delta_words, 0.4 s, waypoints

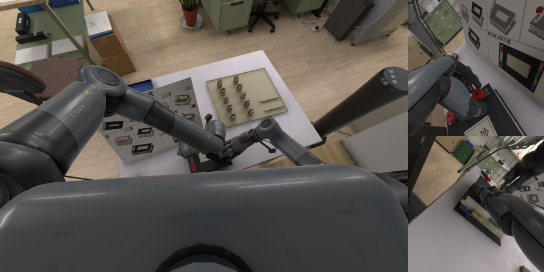R 138 774 228, -24 97 -4, -92 -24 -31, 29, tips 58 103 74, 34 144 93, 6 153 101, -22 145 97. L -65 714 219, 0 100 0, 98 0 21, 30, tips 17 -24 124, 26 -70 125, 6 -70 125, -13 -40 66. Base. Head -4 68. Camera 1499, 0 93 38, 100 0 0

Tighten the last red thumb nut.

R right 4 down 10 near 2 tipright 4 close 15t500500500i500499504m498476520r500500500 L left 3 down 1 away 3 ccw 54 open 1t500500500i500500500m500500500r500500500 B500500500
